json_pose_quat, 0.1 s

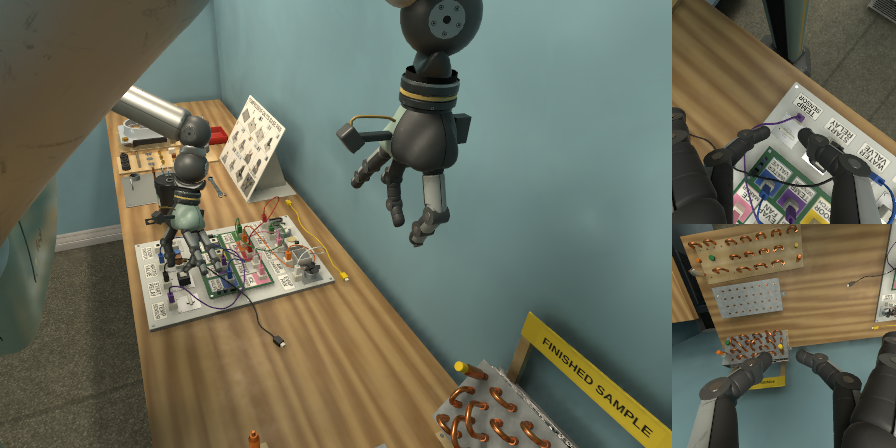R 539 -144 523, 0 0 -100, 0 100 0, 27, tips 0 -23 145, 23 103 129, 0 21 147, -23 103 129. L 276 387 145, -27 -33 -90, -61 78 -10, 31, tips 0 25 145, 23 -103 129, 0 -23 146, -23 -102 129. Base. Camera 268 -537 807, 35 78 -53, 92 -38 5
{"right": {"position": [0.539, -0.144, 0.523], "rotation": [0.001, 0.000, -1.000, 0.002], "gripper": 0.027, "thumb": [0.000, -0.023, 0.145], "index": [0.023, 0.103, 0.129], "middle": [0.000, 0.021, 0.147], "ring": [-0.023, 0.103, 0.129]}, "left": {"position": [0.276, 0.387, 0.145], "rotation": [0.184, 0.306, -0.927, 0.117], "gripper": 0.031, "thumb": [0.000, 0.025, 0.145], "index": [0.023, -0.103, 0.129], "middle": [0.000, -0.023, 0.146], "ring": [-0.023, -0.102, 0.129]}, "base": [0.000, 0.000, 0.000]}

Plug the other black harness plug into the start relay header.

{"right": {"rotation": [0.002, 0.000, -1.000, 0.002], "thumb": [0.000, -0.023, 0.144], "index": [0.023, 0.102, 0.129], "ring": [-0.023, 0.102, 0.129]}, "left": {"position": [0.298, 0.364, 0.146], "rotation": [0.275, 0.366, -0.874, 0.166], "gripper": 0.032, "thumb": [0.000, 0.026, 0.145]}}
